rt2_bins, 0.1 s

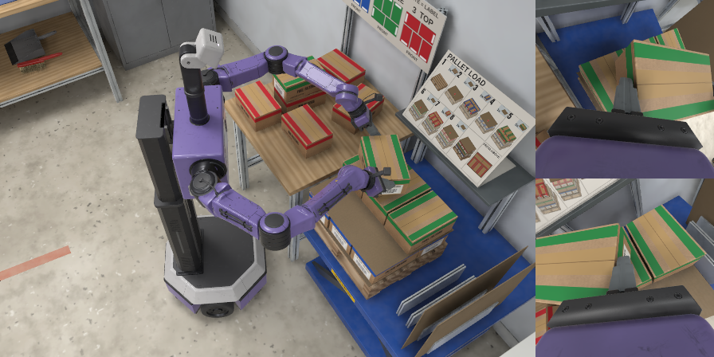R 695 -202 289, 77 23 -60, 17 -97 -14, 0. L 698 28 289, 57 -36 -74, -22 -93 28, 0. Base. Camera 213 -1191 1705, 3 60 -80, 100 -7 -2

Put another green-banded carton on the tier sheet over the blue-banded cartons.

0 128 128 128 128 128 128 255 128 128 128 128 128 128 254 128 128 128
